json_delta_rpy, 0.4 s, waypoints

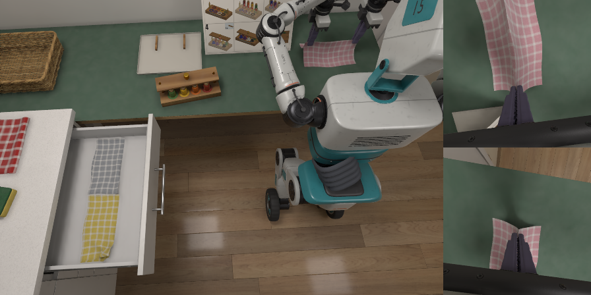R 515 -129 83, 0 0 -100, -100 -3 0, 2. L 513 78 82, 0 0 -100, -100 -2 0, 2. Base. Camera -408 505 1002, 40 0 -92, -3 -100 -2

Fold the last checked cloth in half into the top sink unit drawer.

{"right": {"position": {"x": -0.1, "y": -0.1, "z": 45.0}, "rotation": {"roll": -0.1, "pitch": 0.1, "yaw": 0.0}, "grip": 0.00}, "left": {"position": {"x": -1.1, "y": 0.4, "z": 45.2}, "rotation": {"roll": 0.1, "pitch": 0.1, "yaw": 0.0}, "grip": 0.00}}
